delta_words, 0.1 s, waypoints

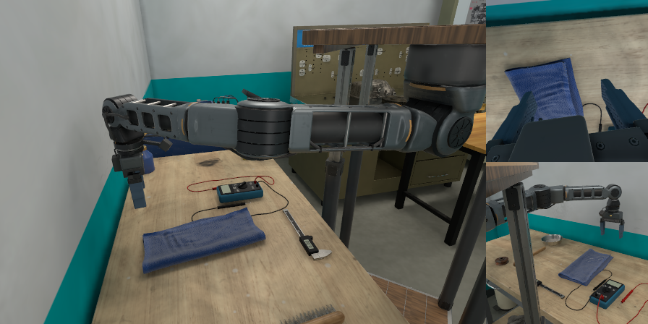R -286 384 668, 0 100 0, -33 0 94, 94. Camera 530, -1 41 91, 100 3 0

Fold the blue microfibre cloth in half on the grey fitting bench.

R down 3
